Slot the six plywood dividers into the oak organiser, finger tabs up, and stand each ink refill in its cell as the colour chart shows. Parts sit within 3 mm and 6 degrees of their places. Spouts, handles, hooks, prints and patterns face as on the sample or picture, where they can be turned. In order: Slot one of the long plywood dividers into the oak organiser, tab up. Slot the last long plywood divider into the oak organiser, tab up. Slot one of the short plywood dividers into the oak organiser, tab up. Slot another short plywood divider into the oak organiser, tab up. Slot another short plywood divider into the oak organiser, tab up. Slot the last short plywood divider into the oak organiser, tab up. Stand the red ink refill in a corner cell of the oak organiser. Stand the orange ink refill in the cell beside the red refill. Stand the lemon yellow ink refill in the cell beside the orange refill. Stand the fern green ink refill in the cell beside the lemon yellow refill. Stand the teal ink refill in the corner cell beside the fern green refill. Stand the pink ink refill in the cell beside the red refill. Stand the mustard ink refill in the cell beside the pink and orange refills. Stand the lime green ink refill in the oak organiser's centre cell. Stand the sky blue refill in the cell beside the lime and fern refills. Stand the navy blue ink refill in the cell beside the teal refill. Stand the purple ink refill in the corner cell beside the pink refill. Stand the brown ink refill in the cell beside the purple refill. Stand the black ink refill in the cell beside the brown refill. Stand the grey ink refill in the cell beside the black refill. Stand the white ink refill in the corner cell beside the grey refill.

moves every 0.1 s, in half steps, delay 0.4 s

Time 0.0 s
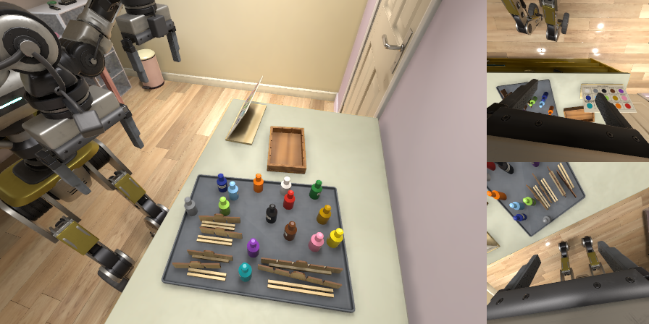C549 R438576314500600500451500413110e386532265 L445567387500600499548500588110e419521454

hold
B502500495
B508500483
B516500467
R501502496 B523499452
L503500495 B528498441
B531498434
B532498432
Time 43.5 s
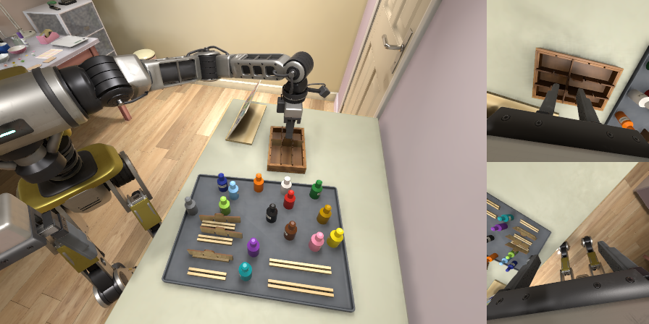C549 R434576266500600500421500438110e367532240 L532621385501600500486500401034e470581419

L427504402488558499500e500496502
L427502402486558497500
L427502402486558495500
L427502402487558493500
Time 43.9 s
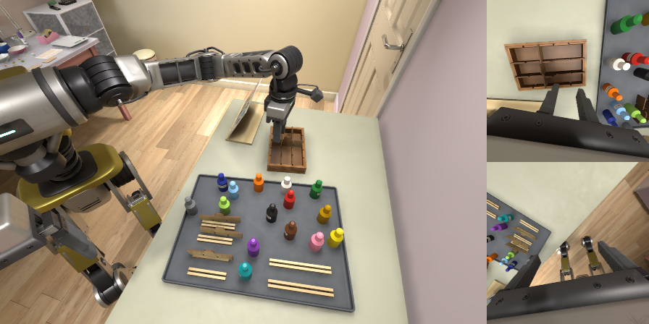C549 R434576266500600500421500438110e367532240 L521615369501600494454495411034e469581419

L427504402487558493500
L427502402487558491500
L427502402487558491500
L429504403487556489500
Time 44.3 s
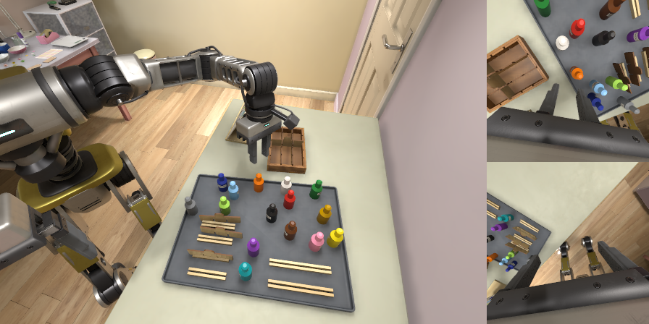C549 R434576266500600500421500438110e367532240 L505615349500599485421491440034e471580418

L436510411487550489500
L445520426489544491500e532424445
L466534457492526495500e520462460
L488540483
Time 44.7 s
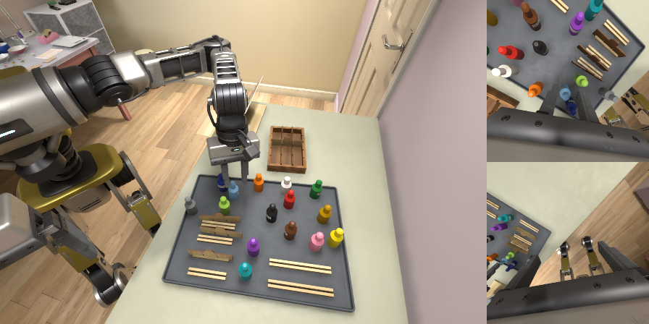C549 R434576266500600500421500438110e367532240 L489615328499597477402494479034e478570413

L498526496
L500510500498500500500
hold
hold
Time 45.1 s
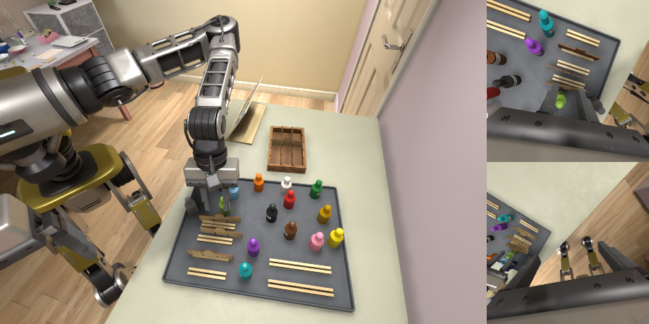C549 R434576266500600500421500438110e367532240 L480621315499596472400500505034e485555402

L500514502500502500500
L500528502
L500534502
L500530502
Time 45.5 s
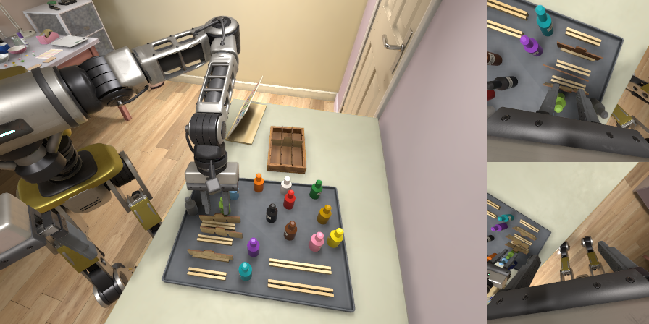C549 R434576266500600500421500438110e367532240 L480623315499596470400500505034e485555402

L500516500
L500504500
hold
hold
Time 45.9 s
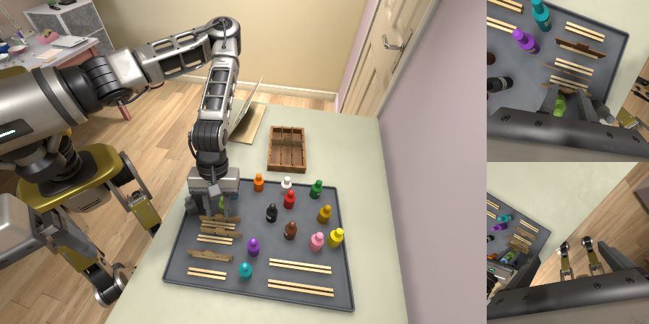C549 R434576266500600500421500438110e367532240 L479629316498596471400500506034e486555401

L500500500500500500466
hold
hold
hold
L500498500
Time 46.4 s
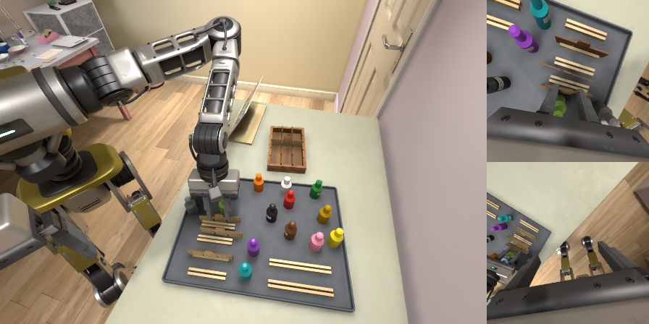C549 R434576266500600500421500438110e367532240 L479630316498596470400500506034e486555400

L500488500
L500474500
L500454500
L500436500
L500420500
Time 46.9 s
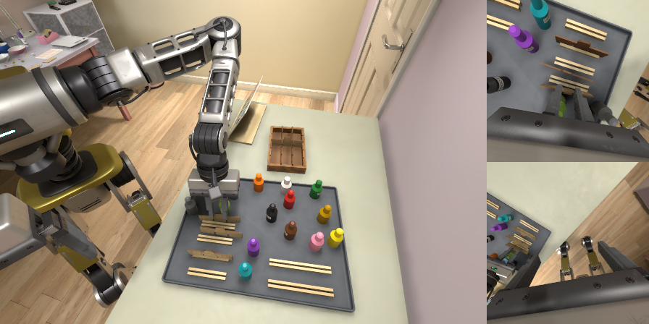C549 R434576266500600500421500438110e367532240 L479629316498596471400500506023e486555400

L505414507
L525432535
L544458563502502500500
L558480584e461602550
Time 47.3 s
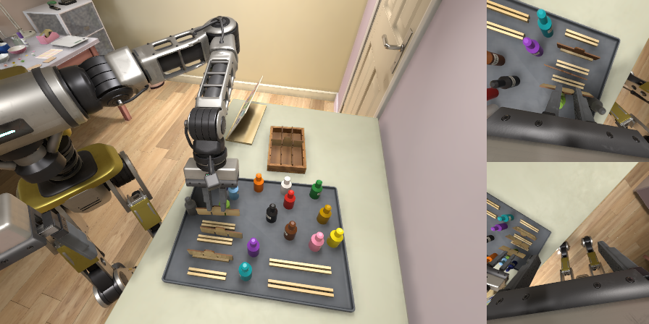C549 R434576266500600500421500438110e367532240 L479618316498595470400500506023e484555403

L565496593502502500500e454600544
L565504597502502500500e453586534
L567502597502502500500e460564522
L567502597502502500500e466546517
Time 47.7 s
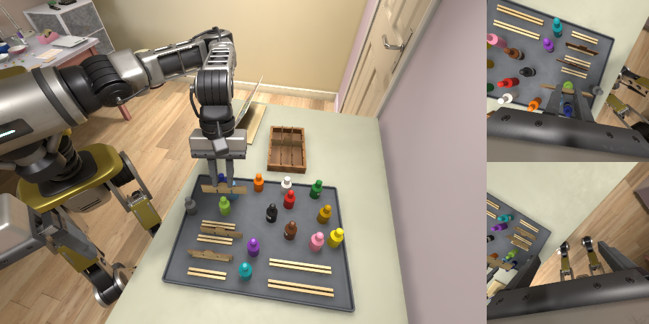C549 R434576266500600500421500438110e367532240 L484605323498595470400500507023e480564410

L567504597502502500500e470516523
L567504597502502500500e475490526
L567502597502502498500e484488519
L567502595502502498500e491492511
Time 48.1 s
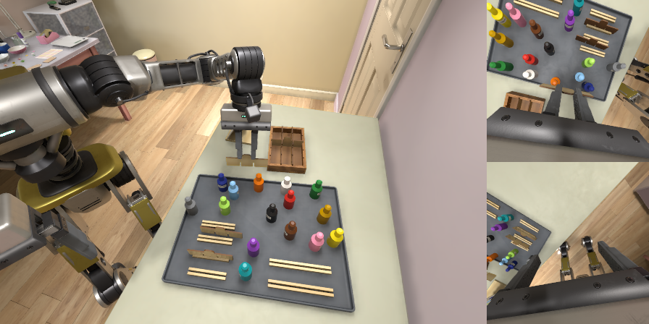C549 R434576266500600500421500438110e367532240 L500604345497595470400500509023e471583417

L567502595502502498500e497484508
L569502597502502498500e506474505
L567506595502502498500e512474499
L558518584502502498500
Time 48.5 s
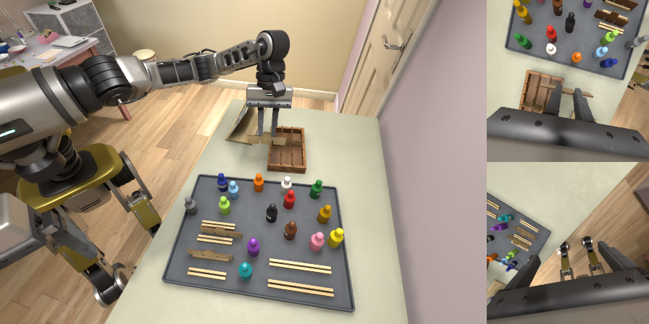C549 R434577266500600500421500438110e367532240 L514604366496595470401500511023e465584422

L548534569502502498500
L530550543
L514558517
L504556504
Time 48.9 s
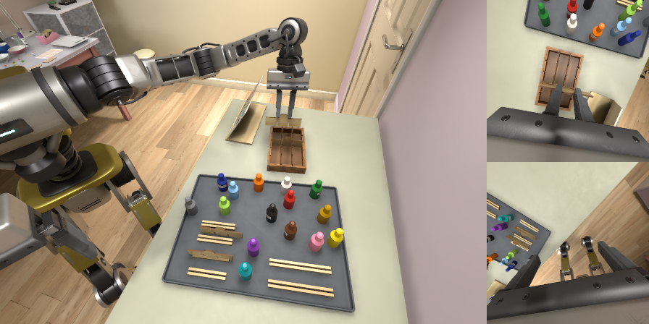C549 R434576266500600500421500438110e367532240 L528605386496595470401500513023e466580423

L500546502
L500526502
hold
hold
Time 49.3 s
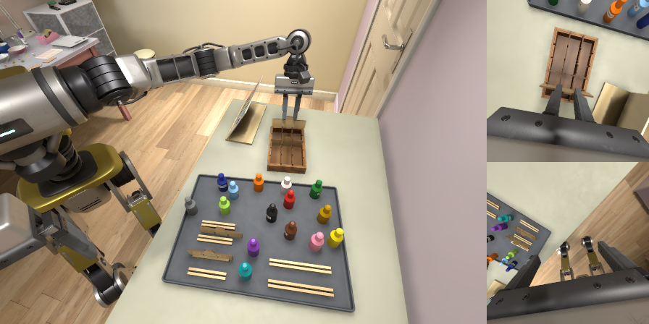C549 R434576266500600500421500438110e367532240 L533616393496595471401500513023e467580422

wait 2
L500508500
L502514500
L502516500
L500512500502500500500
L500508500
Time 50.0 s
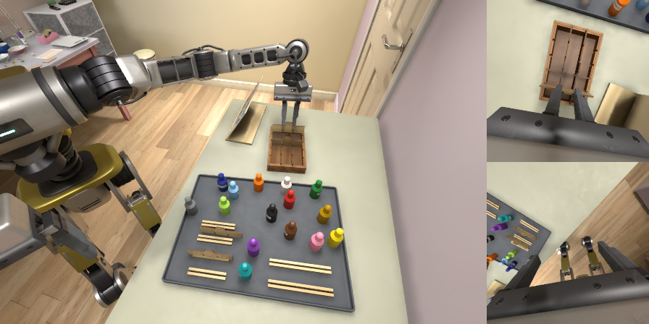C549 R434576266500600500421500438110e367532240 L533621394497596471401500513023e466581423

L500506500
hold
hold
hold
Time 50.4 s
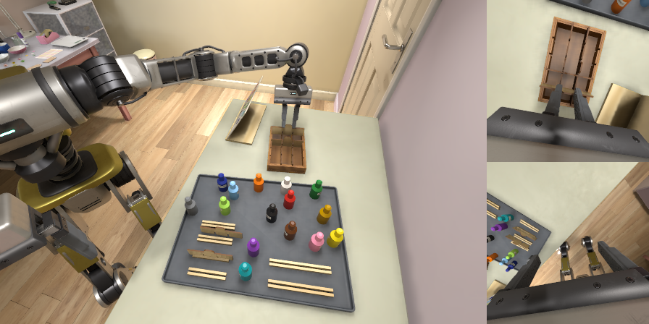C549 R434576266500600500421500438110e367532240 L534624394496596471401500513023e465582423

hold
L500504500
L500508500
L500508500
L500506500
L500504500
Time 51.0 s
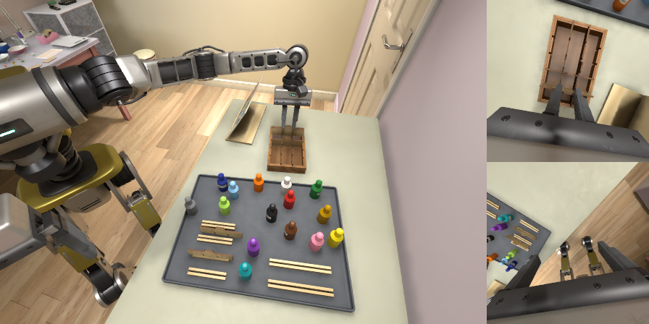C549 R434576266500600500421500438110e367532240 L534624394496596472401500513023e465582423

hold
hold
L500506500
L500512500
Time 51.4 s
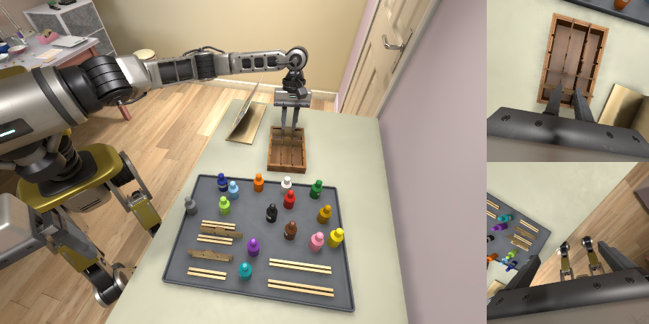C549 R434576266500600500421500438110e367532240 L534626394496596472401500513023e465582423

L500516500
L500514500
hold
hold
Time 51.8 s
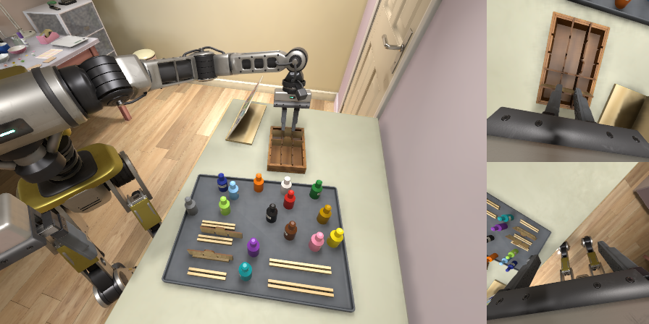C549 R434576266500600500421500438110e367532240 L534627394496596472401500513023e465582423

hold
L500502500500500500511
hold
hold
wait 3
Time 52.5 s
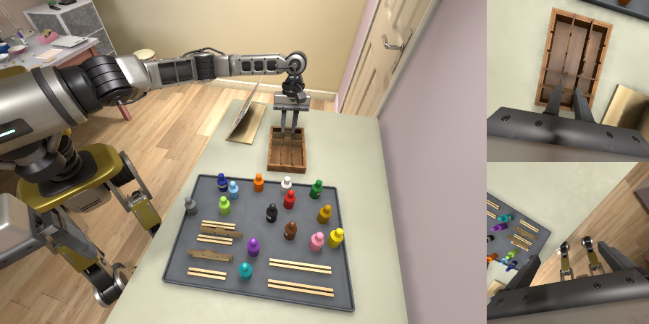C549 R434576266500600500421500438110e367532240 L534629394497596472401500513023e465583423

L500500500
hold
L500486500
L500464500
L495442491500498500500
